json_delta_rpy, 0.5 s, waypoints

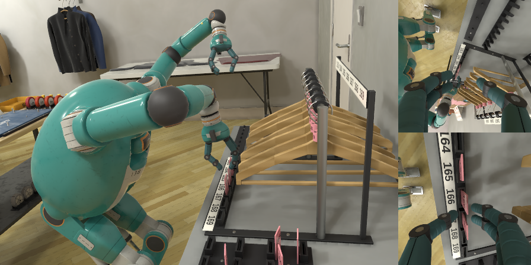R 451 -28 64, 21 0 -98, 98 5 21, 22, tips 0 -20 145, 12 19 147, -12 19 147. L 391 357 305, 16 -52 -84, 95 31 -1, 42, tips 0 30 145, 12 -29 147, -12 -29 146. Base. Camera 686 -1037 547, -28 90 -33, 96 26 -10

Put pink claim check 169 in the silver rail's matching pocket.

{"right": {"position": {"x": -3.9, "y": -202.8, "z": 24.3}, "rotation": {"roll": -0.5, "pitch": 3.7, "yaw": 4.0}, "thumb": {"thumb_x": 0.0, "thumb_y": -0.1, "thumb_z": 0.0}, "index": {"index_x": 0.0, "index_y": 0.1, "index_z": 0.0}, "middle": {"middle_x": 0.0, "middle_y": 0.1, "middle_z": -0.1}}, "left": {"position": {"x": 0.0, "y": -0.5, "z": 0.2}, "thumb": {"thumb_x": 0.0, "thumb_y": 0.1, "thumb_z": 0.0}, "index": {"index_x": 0.0, "index_y": 0.6, "index_z": -0.1}, "middle": {"middle_x": 0.0, "middle_y": -0.1, "middle_z": -0.1}}, "base": {"forward": 0.0, "left": 0.2, "turn_left": 0.0}}
